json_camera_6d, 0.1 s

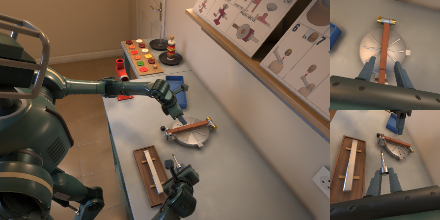R 55 212 834, 4 -17 98, 78 -62 -14, 19. L 76 36 1043, 45 56 69, 27 65 -71, 46. Base. Camera 841, 5 -75 -66
{"right": {"position": [0.055, 0.212, 0.834], "rotation": [-0.630, -0.769, -0.108, 0.775, -0.616, -0.141], "gripper": 0.019}, "left": {"position": [0.076, 0.036, 1.043], "rotation": [0.849, -0.510, -0.140, 0.274, 0.651, -0.708], "gripper": 0.046}, "base": [0.000, 0.000, 0.000]}

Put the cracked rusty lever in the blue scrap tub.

{"right": {"position": [0.054, 0.212, 0.834], "rotation": [-0.630, -0.769, -0.109, 0.775, -0.616, -0.141], "gripper": 0.000}, "left": {"position": [0.076, 0.046, 1.052], "rotation": [0.808, -0.580, -0.105, 0.365, 0.632, -0.684], "gripper": 0.046}, "base": [0.000, 0.000, 0.000]}
